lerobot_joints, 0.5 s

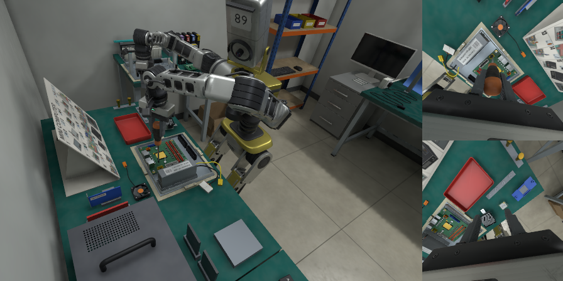R joints 97 77 -76 120 -78 107 74, 341 -330 220, 0 0 -100, -50 -87 0, 52. L joints 126 17 -115 92 125 -78 98, 430 45 232, -1 0 -100, 57 -82 0, 29. Torso joints 370. Base. Camera 677 675 777, -47 -60 -64, -84 52 13
{"right_j1.pos": 96.7, "right_j2.pos": 77.4, "right_j3.pos": -75.5, "right_j4.pos": 120.0, "right_j5.pos": -77.9, "right_j6.pos": 107.4, "right_j7.pos": 74.4, "right_grip.pos": 47, "left_j1.pos": 126.4, "left_j2.pos": 16.9, "left_j3.pos": -115.3, "left_j4.pos": 91.8, "left_j5.pos": 125.3, "left_j6.pos": -78.2, "left_j7.pos": 97.7, "left_grip.pos": 26, "t1.pos": 370.2, "forward.pos": 0.0, "left.pos": 0.0, "turn_left.pos": 0.0}

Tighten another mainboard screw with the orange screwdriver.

{"right_j1.pos": 96.6, "right_j2.pos": 77.4, "right_j3.pos": -75.6, "right_j4.pos": 120.0, "right_j5.pos": -78.0, "right_j6.pos": 107.3, "right_j7.pos": 74.4, "right_grip.pos": 47, "left_j1.pos": 130.5, "left_j2.pos": 12.3, "left_j3.pos": -124.0, "left_j4.pos": 87.0, "left_j5.pos": 132.8, "left_j6.pos": -74.1, "left_j7.pos": 142.2, "left_grip.pos": 17, "t1.pos": 371.1, "forward.pos": 0.0, "left.pos": 0.0, "turn_left.pos": 0.0}
